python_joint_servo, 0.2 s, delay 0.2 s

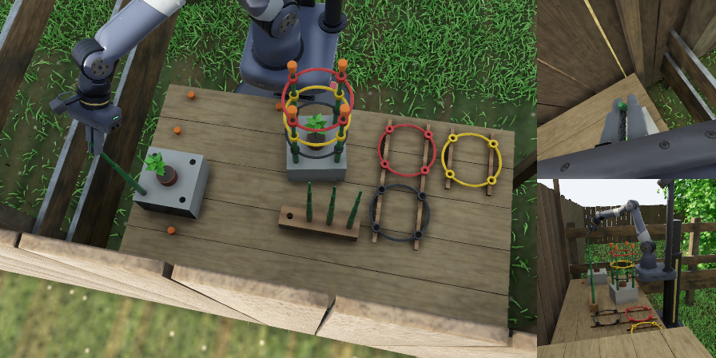R joints 37 28 69 18 49 149, 568 -321 1109, 58 -15 -80, -25 -97 1, 6. Torso joints 469. Base. Camera 898 245 2087, -31 -14 -94, -20 98 -8
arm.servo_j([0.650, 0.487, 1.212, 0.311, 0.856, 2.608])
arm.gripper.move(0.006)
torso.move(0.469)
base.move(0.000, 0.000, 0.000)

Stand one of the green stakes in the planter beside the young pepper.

arm.servo_j([0.647, 0.502, 1.256, 0.326, 0.797, 2.586])
arm.gripper.move(0.001)
